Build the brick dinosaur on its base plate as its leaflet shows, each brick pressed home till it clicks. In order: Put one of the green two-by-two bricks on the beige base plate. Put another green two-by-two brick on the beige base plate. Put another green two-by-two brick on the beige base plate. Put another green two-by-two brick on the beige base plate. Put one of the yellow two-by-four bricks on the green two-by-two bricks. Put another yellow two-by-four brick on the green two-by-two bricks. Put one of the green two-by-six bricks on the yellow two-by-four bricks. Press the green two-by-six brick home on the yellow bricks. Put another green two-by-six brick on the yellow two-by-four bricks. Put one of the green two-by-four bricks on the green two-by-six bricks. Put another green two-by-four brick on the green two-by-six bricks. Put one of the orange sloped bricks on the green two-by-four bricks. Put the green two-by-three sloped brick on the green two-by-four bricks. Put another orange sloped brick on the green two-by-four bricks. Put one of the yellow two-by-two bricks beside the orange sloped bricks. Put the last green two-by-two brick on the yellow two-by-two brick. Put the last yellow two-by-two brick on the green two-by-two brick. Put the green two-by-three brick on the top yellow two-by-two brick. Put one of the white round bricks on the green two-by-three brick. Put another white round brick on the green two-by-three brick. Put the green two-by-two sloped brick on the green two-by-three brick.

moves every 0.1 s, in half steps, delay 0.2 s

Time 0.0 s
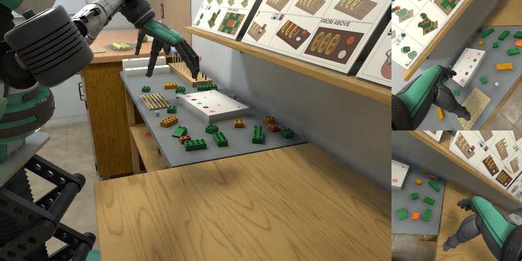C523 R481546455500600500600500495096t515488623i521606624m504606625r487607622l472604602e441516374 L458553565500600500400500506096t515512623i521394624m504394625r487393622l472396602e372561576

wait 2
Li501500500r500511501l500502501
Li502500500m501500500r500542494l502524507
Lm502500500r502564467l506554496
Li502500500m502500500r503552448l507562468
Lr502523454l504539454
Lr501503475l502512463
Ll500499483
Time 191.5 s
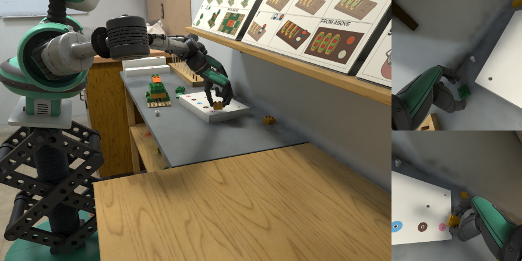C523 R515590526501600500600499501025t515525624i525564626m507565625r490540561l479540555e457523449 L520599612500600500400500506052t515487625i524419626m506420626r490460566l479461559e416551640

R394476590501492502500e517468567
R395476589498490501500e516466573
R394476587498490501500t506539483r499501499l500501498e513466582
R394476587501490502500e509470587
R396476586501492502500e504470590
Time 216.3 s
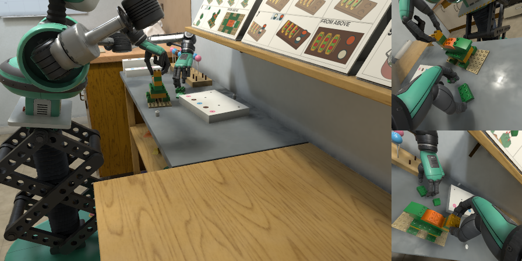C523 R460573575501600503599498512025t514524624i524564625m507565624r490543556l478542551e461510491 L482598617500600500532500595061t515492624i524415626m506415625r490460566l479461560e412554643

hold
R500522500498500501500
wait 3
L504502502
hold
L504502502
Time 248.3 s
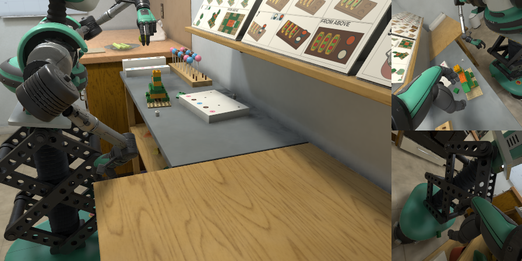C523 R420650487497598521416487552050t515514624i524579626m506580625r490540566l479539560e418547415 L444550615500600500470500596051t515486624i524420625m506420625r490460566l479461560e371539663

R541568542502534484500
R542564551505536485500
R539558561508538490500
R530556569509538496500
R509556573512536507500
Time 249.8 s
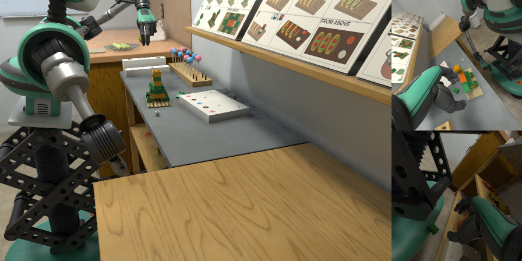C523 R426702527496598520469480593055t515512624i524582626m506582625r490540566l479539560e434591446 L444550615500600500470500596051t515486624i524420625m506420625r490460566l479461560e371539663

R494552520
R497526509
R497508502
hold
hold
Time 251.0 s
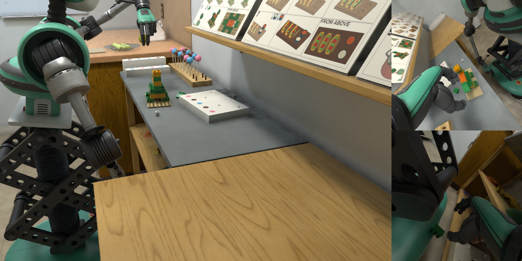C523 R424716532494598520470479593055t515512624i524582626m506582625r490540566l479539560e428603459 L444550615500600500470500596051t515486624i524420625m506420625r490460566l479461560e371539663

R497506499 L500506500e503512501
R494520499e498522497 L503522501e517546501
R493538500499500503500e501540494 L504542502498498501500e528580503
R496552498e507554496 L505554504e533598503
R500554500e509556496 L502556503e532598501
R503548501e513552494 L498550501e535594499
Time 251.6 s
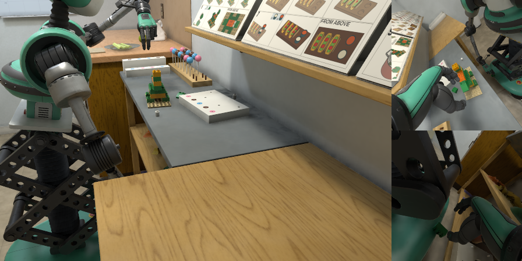C523 R423721532493598519470479593055t515512624i524582626m506582625r490540566l479539560e427607459 L444556615500600499470500595051t515486624i524420625m506420625r490460566l479461560e373548663

R504536502e517544486 L494536499e541588497
R506520501501500497500e524532478 L494516499502500499500e547576496
R506504501e516514485 L497500499e537544495
Re507500496 Le517516496
hold
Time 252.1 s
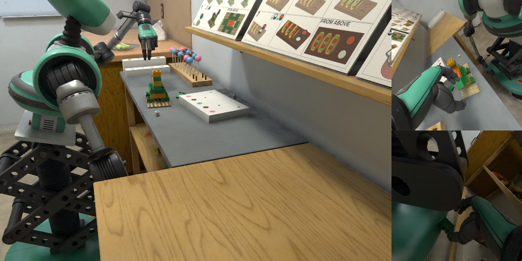C523 R424731532494598519470480593055t515512624i524582626m506582625r490540566l479539560e431619456 L444565615500600500470500595051t515486624i524420625m506420625r490460566l479461560e382571663

R497502499
hold
R500504500500502500500
R498506501499504498500
R497510502497506499500
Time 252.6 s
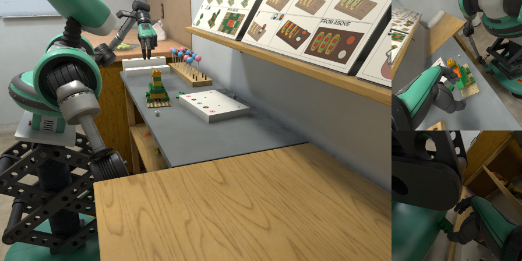C523 R425731532494598520470480593055t515512624i524582626m506582625r490540566l479539560e432619456 L444565615500600500470500595051t515486624i524420625m506420625r490460566l479461560e384573663

R498510504497506499500
R499512503497508499500
R499512503497508499500
R498512504496508500500
R498510504496506498500
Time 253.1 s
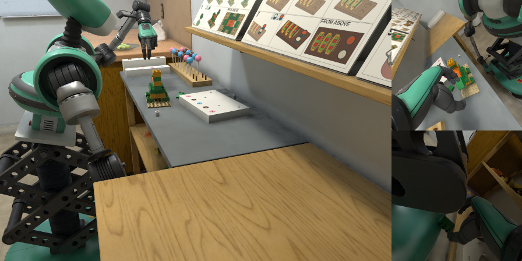C523 R424733532496598518475482595055t515512624i524582626m506582625r490540566l479539560e430621457 L444565615500600500470500595051t515486624i524420625m506420625r490460566l479461560e384573663

R499510503496506498500
R498512501497506499500
R498512504497506499500
R496512505497506499500
R499512503497506499500
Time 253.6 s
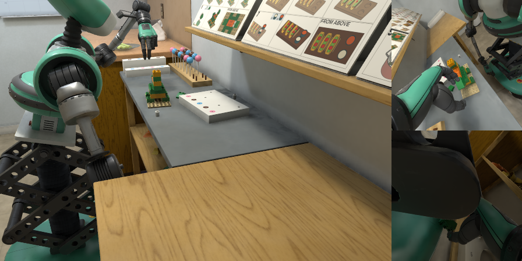C523 R424736533497599515481485597055t515512624i524582626m506582625r490540566l479539560e428622458 L444565615500600500470500595051t515486624i524420625m506420625r490460566l479461560e384573663

R500512500497506499500
R498510501497504499500
R498510501497504499500
R499512503
R498512501497504499500
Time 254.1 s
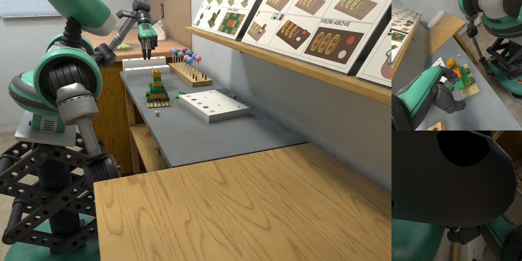C523 R424739534498599513485487598055t515512624i524582626m506582625r490540566l479539560e425624460 L444565615500600500470500595051t515486624i524420625m506420625r490460566l479461560e384573663

R500512500
R498512501
R498510501500502500500
R498506501
R500504500500502500500
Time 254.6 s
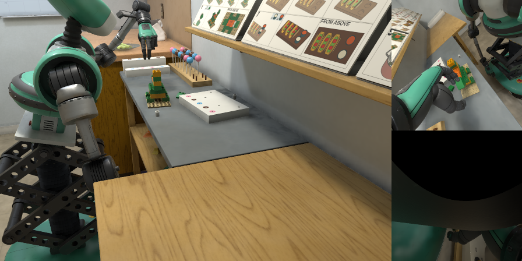C523 R424743534499599511487489599055t515512624i524582626m506582625r490540566l479539560e423626463 L444565615500600500470500595051t515486624i524420625m506420625r490460566l479461560e384573663

hold
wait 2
Rt500506500i500495500m500495500
hold
Rt500506500i500495500
Rt500504500i500494500m500495500
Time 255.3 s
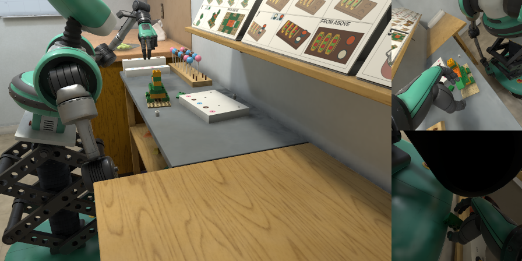C523 R424743534499599511489489599054t515512624i524581626m506581625r490540566l479539560e422627464 L444565615500600500470500595051t515486624i524420625m506420625r490460566l479461560e384573663

Rt500504500i500494500
Ri500494500m500495500
Rt500504500i500494500m500496500
Rt500504500i500494500m500496500
Rt500504500i500494500m500496500
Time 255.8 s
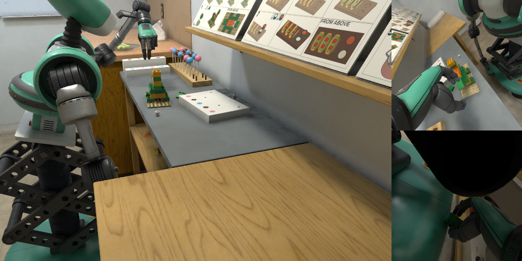C523 R424743534499599511489489599038t515520624i523572626m506574625r490540566l479539560e422627464 L444565615500600500470500595051t515486624i524420625m506420625r490460566l479461560e384573663

Rt500504500i500494500m500496500
Rt500504500i500494500m500496500
Rt500505500i500494499m500496500
Rt500505500i500493499m500496500
Rt500500499i500499500m500496501
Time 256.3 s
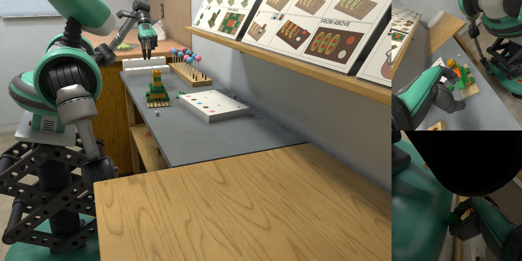C523 R424743534499599511489489599025t515525624i524563626m506567625r490540566l479539560e422627464 L444565615500600500470500595051t515486624i524420625m506420625r490460566l479461560e384573663

Rt500499499m500496500
Rm500495500
Ri500499499m500494499
Rm500495500
Rt500504500i500496499m500499499
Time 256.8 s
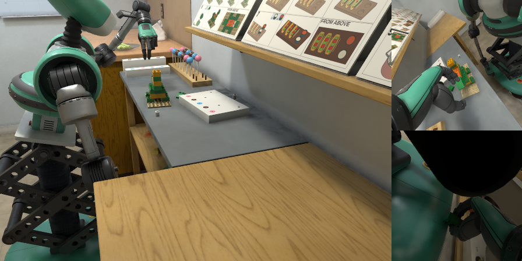C523 R424743534499599511489489599021t515525624i524561626m506562625r490540566l479539560e422627464 L444565615500600500470500595051t515486624i524420625m506420625r490460566l479461560e384573663

Rt501513498i499493498m500497498r500500498l500501498
Rt502520495i498491497m499494496r500500497l500500497
Rt502521494i498490497m499492496l501500497
Rt502521494i498489496m499491496r500500497l501500497
Rt502520494i498488496r500500497
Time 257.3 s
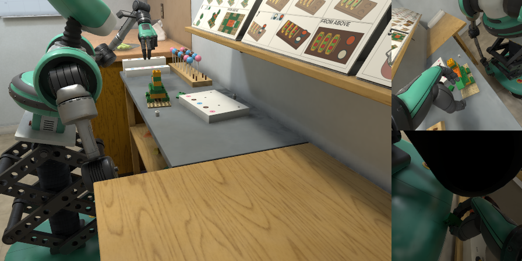C523 R424743534499599511489489599017t515527624i524559625m506559625r490540565l479539558e422626464 L444565615500600500470500595051t515486624i524420625m506420625r490460566l479461560e384573663

Rl500500498
Rt502513497i498491497m500494498r500500497l500500498
Rl500500498
R500494500r500501497l500501498
R502486499500498500500l500501498
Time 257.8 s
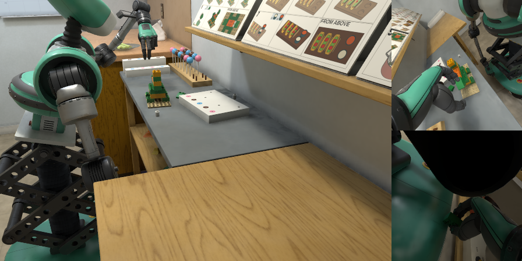C523 R424743534499599511489489599016t514528624i524559625m506558625r490540561l479539555e422626464 L444565615500600500470500595051t515486624i524420625m506420625r490460566l479461560e384573663

R502474496503494501500
R502464496506490501500m500495498r499501498l500501499
R500458493508486502500
R503458491511482502500t502515496l500501499
R502464489511480502500t502514496r500502499
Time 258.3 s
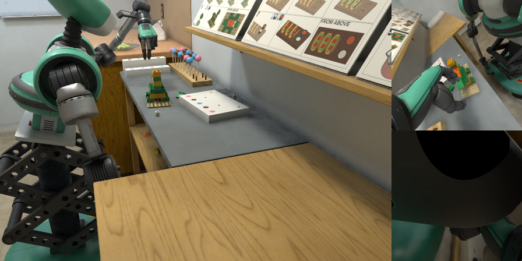C523 R424739533498599513485487598016t514527624i523559625m506558625r490541557l479541552e426624460 L444565615500600500470500595051t515486624i524420625m506420625r490460566l479461560e384573663

R502472492508482502500t502516496i499490497
R501482497506488501500t503518495i499489496m499493497
R501492497t502513497i499491497m499495498
R499498498501498502500
hold
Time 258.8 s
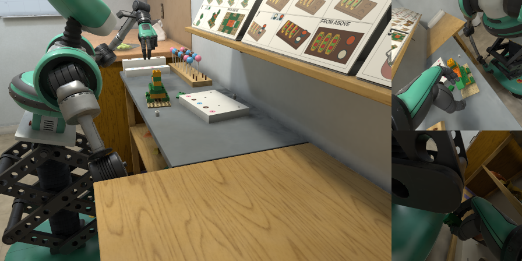C523 R424730532495598520471479594016t514528624i524559626m506558625r490543556l478542551e432619455 L444565615500600500470500595051t515486624i524420625m506420625r490460566l479461560e384573663

hold
R501494502 L497492499
R504478502e498478504 L494476499501500497500e506492491
R507460503501500497500e493458507 L494458499e509480485
R506446501e488444508 L496444498e509464480
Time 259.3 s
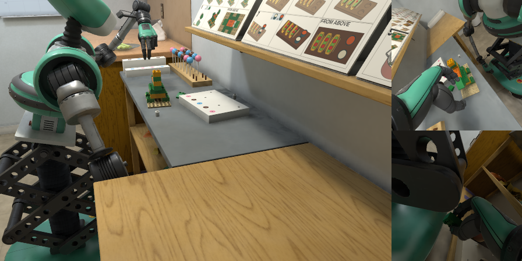C523 R424730532494598520471479593016t514527624i524559626m506558625r490543556l478542551e432619455 L444564615500600500470500595051t515486624i524420625m506420625r490460566l479461560e384573663

R497446499e487446506 L497446499e510460482
R497450499e487448506 L501452502e505460482
R496462498e483456514 L506464501e499464484
R493480497499500503500e480472517 L506484501499500503500e496478486
L503498501e497494492
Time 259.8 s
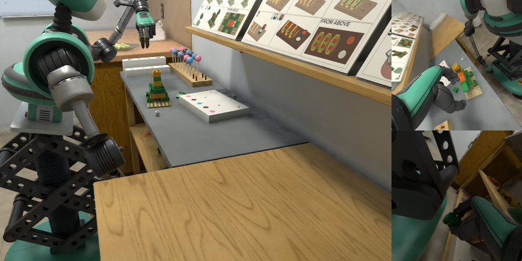C523 R425718532495598521470479593016t514527624i524559626m506558625r490543556l478542551e430606456 L443553614501600500470500595051t515486624i524420625m506420625r490460566l479461560e387565658

R494502499
hold
hold
R503498501
R502488496
